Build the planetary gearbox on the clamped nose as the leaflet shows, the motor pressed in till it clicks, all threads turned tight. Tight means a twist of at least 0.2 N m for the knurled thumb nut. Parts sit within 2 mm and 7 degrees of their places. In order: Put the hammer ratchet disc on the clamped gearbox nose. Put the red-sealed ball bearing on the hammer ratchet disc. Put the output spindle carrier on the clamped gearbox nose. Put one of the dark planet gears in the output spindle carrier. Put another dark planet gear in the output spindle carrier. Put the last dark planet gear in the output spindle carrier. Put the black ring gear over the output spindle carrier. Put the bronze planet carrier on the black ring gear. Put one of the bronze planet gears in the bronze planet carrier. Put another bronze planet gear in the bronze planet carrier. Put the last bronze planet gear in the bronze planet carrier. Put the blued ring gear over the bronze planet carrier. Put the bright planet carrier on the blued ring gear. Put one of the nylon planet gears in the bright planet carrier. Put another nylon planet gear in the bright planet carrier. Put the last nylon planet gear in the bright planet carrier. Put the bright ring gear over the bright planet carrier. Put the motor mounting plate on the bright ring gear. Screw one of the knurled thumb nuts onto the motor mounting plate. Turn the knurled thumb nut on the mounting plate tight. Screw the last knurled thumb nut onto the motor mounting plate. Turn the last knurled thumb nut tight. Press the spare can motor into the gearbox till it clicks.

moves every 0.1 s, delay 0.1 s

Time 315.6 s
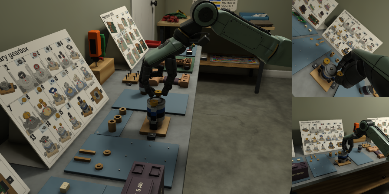C525 R510584441500600500400500502017t521540648i530578649m508574649r487548576e621555443

R498499497500506500500r500500497
R497499498500514500500m499483492r500500497
R498499499500518500500i499487496r500501497
R498499500500519501500
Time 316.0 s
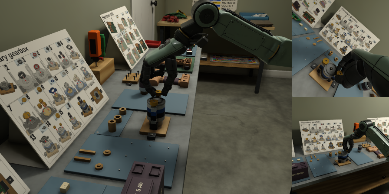C525 R510584441501600500401501516014t520541648i530573648m507574649r487548572e621555442

R498499501500520501500t503535484i498490496r500501497
R498499502500520500500
R498499502500520500500m501481492r500501498
R499499503500520500500
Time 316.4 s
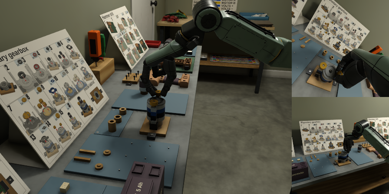C525 R509584440500600500410500543012t520542648i530571648m507575649r487550569e618555441

R500499504500519500500i499492498m500480491r500502499
R501499504500520500500
R501500504500520500500
R502500504501519499500
